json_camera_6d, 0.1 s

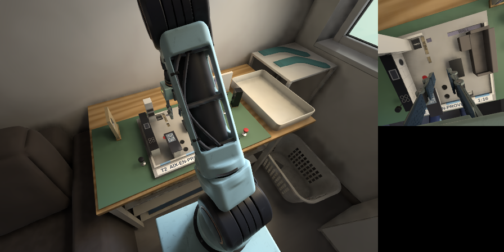R -65 -62 803, 0 62 78, 91 -32 25, 35. Base. Camera 730, 0 -63 -78
{"arm": {"position": [-0.065, -0.062, 0.803], "rotation": [-0.404, -0.715, 0.571, 0.915, -0.317, 0.251], "gripper": 0.035}, "base": [0.000, 0.000, 0.000]}

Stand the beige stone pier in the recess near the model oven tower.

{"arm": {"position": [-0.115, -0.070, 0.787], "rotation": [-0.404, -0.714, 0.572, 0.915, -0.317, 0.251], "gripper": 0.035}, "base": [0.000, 0.000, 0.000]}
